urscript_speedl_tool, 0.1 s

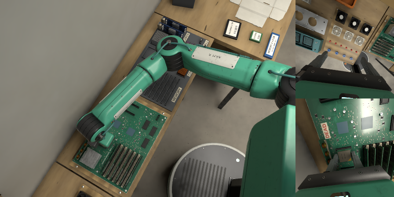R -181 961 182, 0 100 0, 88 0 -48, 44. L -172 757 -197, 0 100 0, 27 0 96, 110. Base. Camera 981, 0 94 35, 100 0 0

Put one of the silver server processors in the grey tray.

speedl(in_tool([-0.002, -0.001, -0.057, 0.00, 0.00, 0.00]), a=5) # right
rq_move(176) # right
speedl(in_tool([0.000, 0.000, 0.000, 0.00, 0.00, 0.00]), a=5) # left
rq_move(0) # left
set_base([0.000, 0.000, 0.00])
